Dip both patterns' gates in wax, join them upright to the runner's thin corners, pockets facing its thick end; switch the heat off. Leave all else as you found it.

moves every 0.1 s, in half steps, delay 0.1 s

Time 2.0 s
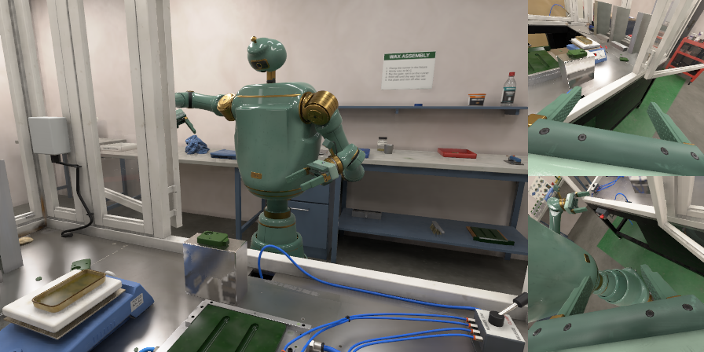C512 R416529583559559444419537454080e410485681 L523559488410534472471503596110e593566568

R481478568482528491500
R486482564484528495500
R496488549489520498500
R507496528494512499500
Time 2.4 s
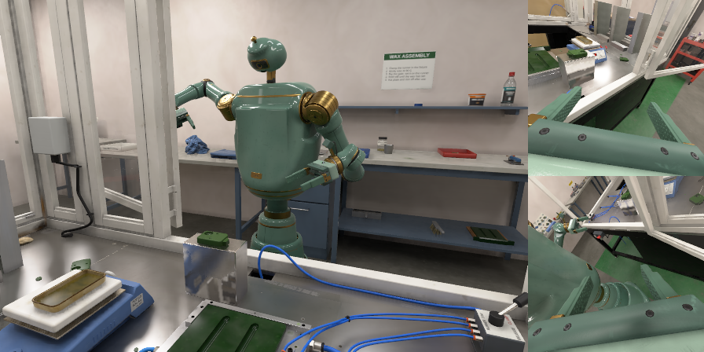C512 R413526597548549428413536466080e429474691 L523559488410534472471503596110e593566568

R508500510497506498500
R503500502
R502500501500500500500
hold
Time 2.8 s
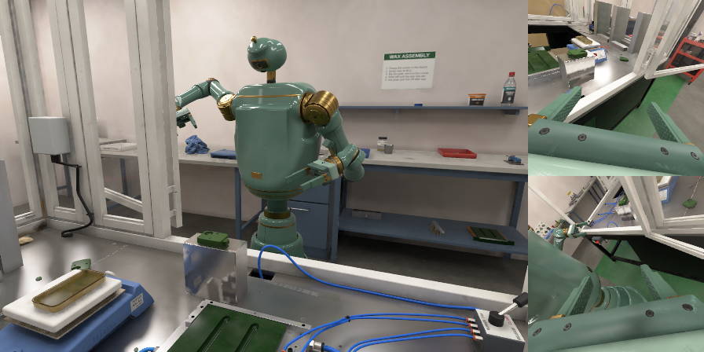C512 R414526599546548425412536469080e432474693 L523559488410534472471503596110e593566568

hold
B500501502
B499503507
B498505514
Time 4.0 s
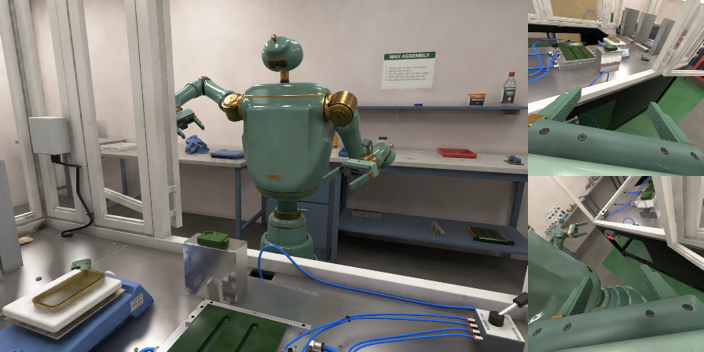C512 R431526570564548440423536447080e425474665 L565559490420534450448503585110e613566586

B488524569
B487526573
B486527576
B486528579
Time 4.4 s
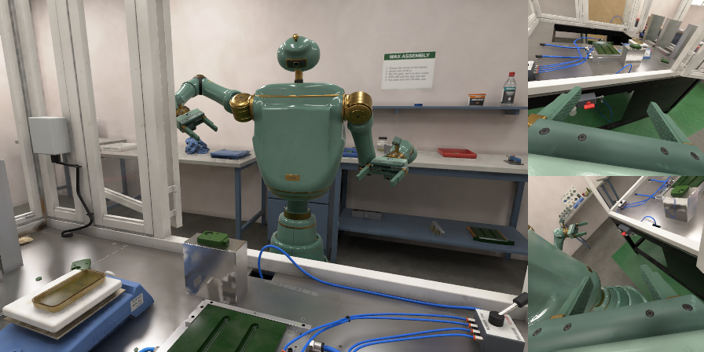C512 R452526549575548455436536432080e424474641 L599559500433534434430503572110e625566604

B485529582
B485529582
B485529583
B485529583
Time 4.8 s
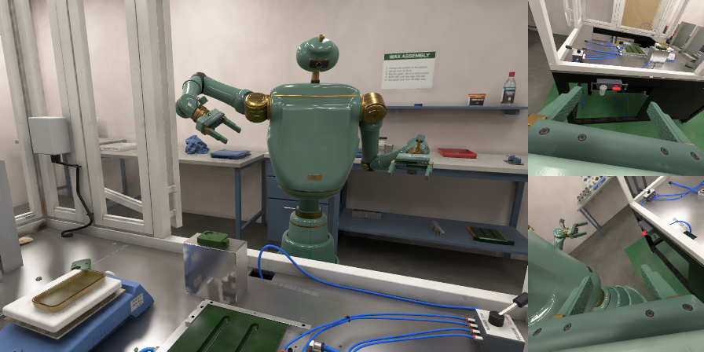C512 R480526531584548475456536418080e430474614 L635559521452534419415503552110e634566628

B485529583
B485529582
B486528580
B486527577
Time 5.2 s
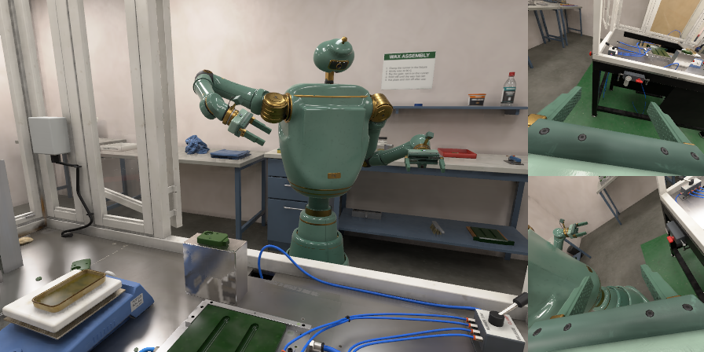C512 R511526522588548497477536409080e443474589 L664559550474534410404503529110e636566654

B487526575
L499498502 B488525570
B488524566
B489522562
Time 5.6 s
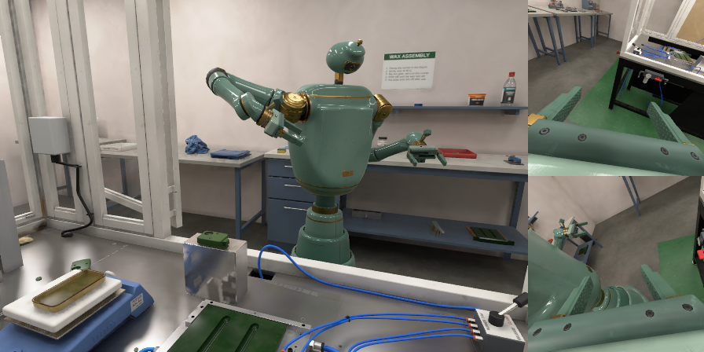C512 R540526520586548516497536407080e458474571 L682559581494534406400503508110e633566676

B490520557
R498500499 B491518551
B493516545
B494514539
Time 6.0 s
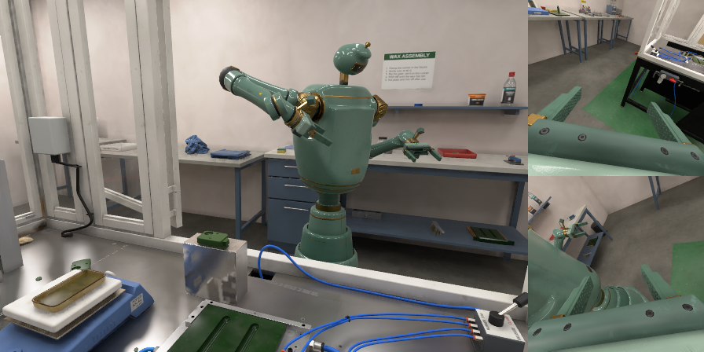C512 R560526522583548529512536407080e472474559 L692559605509534406400503492110e628566691

B495512532
B496509525
B497506517
B498504510
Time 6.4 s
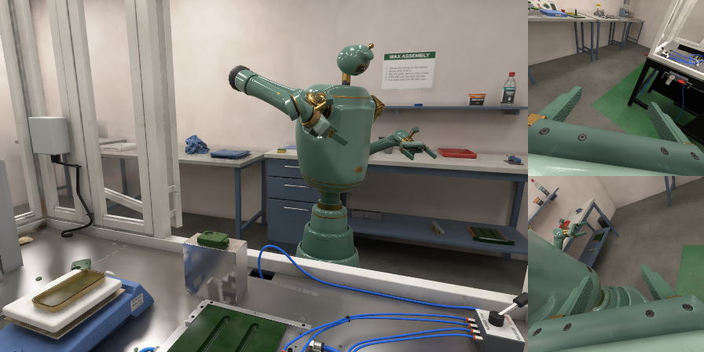C512 R571526525580548536519536409080e479474555 L695559618516534407401503484110e625566698

hold
hold
hold
hold
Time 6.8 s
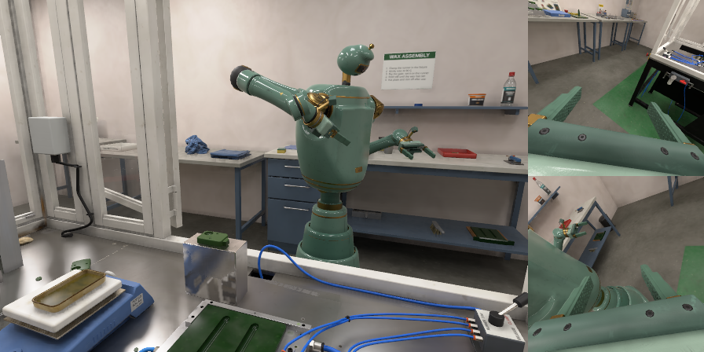C512 R571526525580548536520536409080e480474554 L695559619517534407401503483110e624566699

B499497502
B499493504
B498490506
B497486508
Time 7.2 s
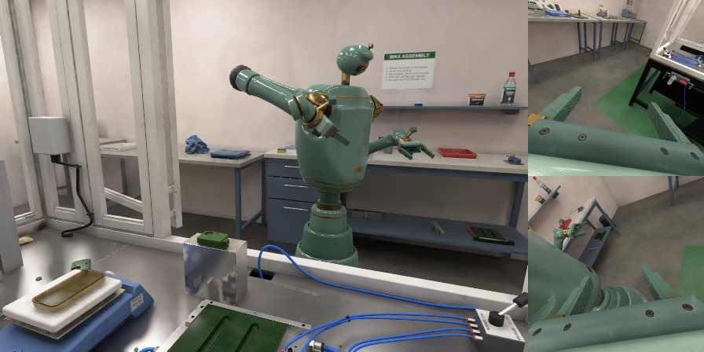C512 R570526523579548537521536409080e479474552 L693559619518534408402503482110e621566698

B496482510
B495478512
B495474514
B494471517
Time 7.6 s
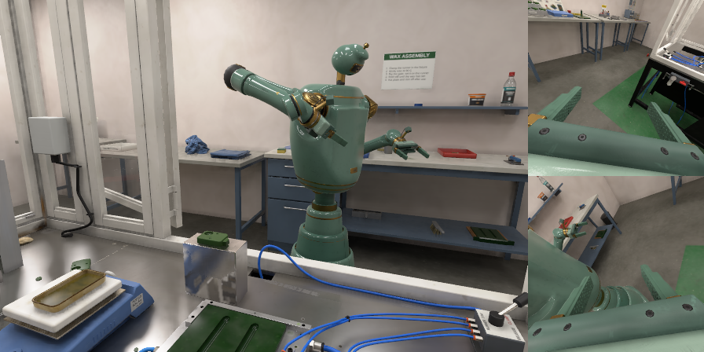C512 R566526518578548540524536410080e473474543 L685559618521534408402503479110e610566694

B493468518
B493465519
B493463521
B492460523
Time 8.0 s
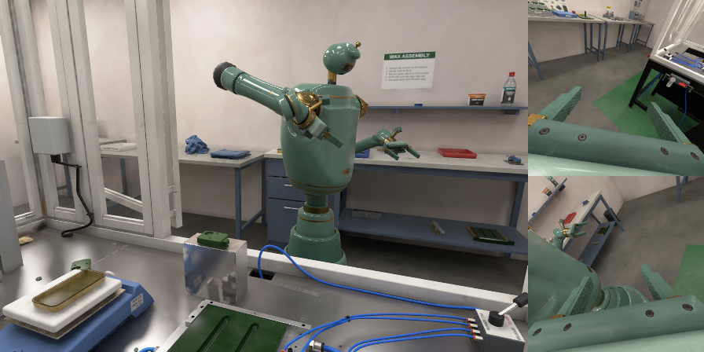C512 R559526509576548545530536411080e465474529 L672559616527534410404503473110e593566688

B491458524
B491457524
B491455525
B491454526
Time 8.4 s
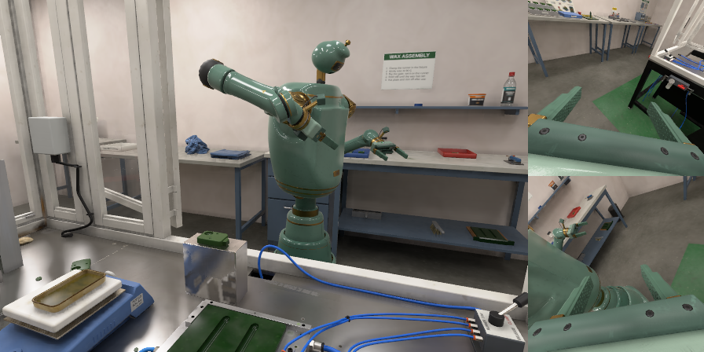C512 R551526497572548550536536414080e456474510 L656559612533534412406503466110e572566678

B491454526
B491453526
B491454526
B491454526
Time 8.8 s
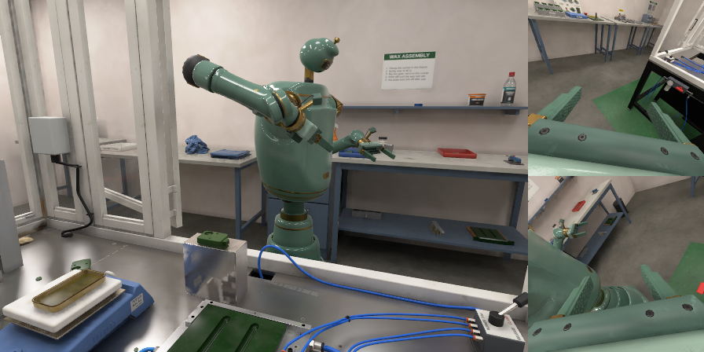C512 R544526484568548556543536417080e449474489 L640559606540534415409503458110e551566666

B491455525
B491456525
B492457524
B492459523
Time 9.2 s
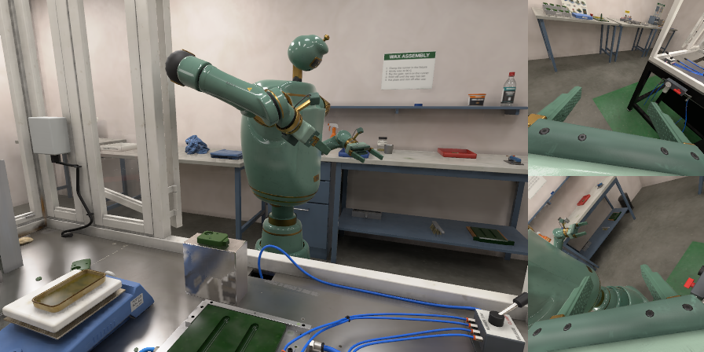C512 R539526471563548561549536421080e443474468 L624559600547534418413503452110e531566652

B492462522
B493464521
B494467518
B494470516
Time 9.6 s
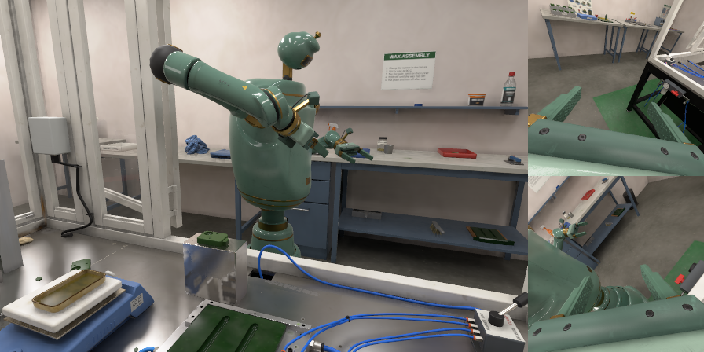C512 R535526459559548565554536424080e439474451 L612559594552534421416503446110e516566640

B494474515
B495477514
B496481511
B497484509
